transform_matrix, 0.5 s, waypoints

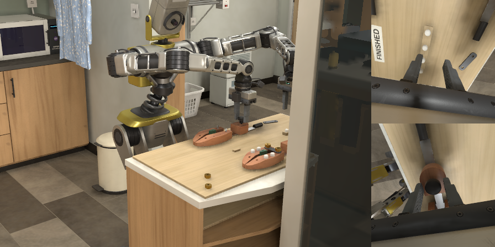R 387 140 73, 0 0 -100, 100 3 0, 40. L 491 312 110, 0 0 -100, -100 -2 0, 41. Base. Camera 1745 -1204 712, -74 58 -33, 61 79 1
right matrix: -0.028 1.000 0.001 0.387 1.000 0.028 -0.003 0.140 -0.003 0.000 -1.000 0.073; gripper: 0.040
left matrix: 0.020 -1.000 -0.002 0.491 -1.000 -0.020 -0.001 0.312 0.001 0.002 -1.000 0.110; gripper: 0.041
base: 0.000 0.000 0.000

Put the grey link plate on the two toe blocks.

right matrix: -0.029 1.000 0.000 0.389 1.000 0.029 -0.003 0.109 -0.003 0.000 -1.000 0.114
left matrix: -0.024 -1.000 -0.002 0.474 -1.000 0.024 -0.001 0.314 0.001 0.002 -1.000 0.106
